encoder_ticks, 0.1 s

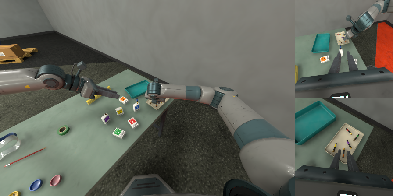R joints 70 26 -84 110 -137 100 100, 642 -115 50, 46 -18 -87, -36 -93 0, 24. L joints 107 62 -108 130 -88 36 -167, 541 141 237, 31 -66 -68, -84 -53 12, 24. Torso joints 735. Camera 137 -4 612, 70 -5 -71, -7 -100 0
2843,2346,1096,3305,487,3186,3187,24,3261,2755,822,3526,1041,2453,146,24,735

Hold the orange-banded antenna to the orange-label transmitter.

2829,2347,1086,3268,468,3154,3176,24,3260,2755,822,3526,1041,2453,145,24,735
